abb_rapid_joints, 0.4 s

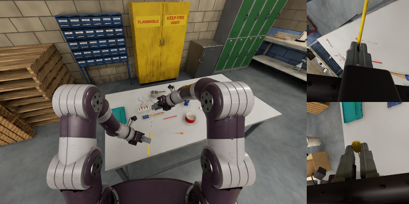R joints -3 21 6 105 63 45 126, 507 -24 307, 28 64 -71, 29 -76 -58, 14. L joints -3 24 9 135 86 44 72, 349 21 193, 8 -70 -71, 51 64 -57, 5. Torso joints 786. Base. Camera 25 -2 807, 73 -2 -69, -3 -100 0
T_ROB_R: MoveAbsJ [-3.2,21.1,5.9,105.1,63.0,44.8,126.1], vmax, fine, tool0;
T_ROB_R: g_MoveTo 13.8;
T_ROB_L: MoveAbsJ [-2.6,23.8,8.9,135.0,86.3,44.1,72.4], vmax, fine, tool0;
T_ROB_L: g_MoveTo 5.1;
Set_torso [786.0];
Set_base [0.0,0.0,0.0];

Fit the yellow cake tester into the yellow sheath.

T_ROB_R: MoveAbsJ [-3.7,19.4,7.3,107.7,65.7,43.3,122.9], vmax, fine, tool0;
T_ROB_R: g_MoveTo 0.1;
T_ROB_L: g_MoveTo 0.0;
Set_base [0.1,-0.2,0.0];
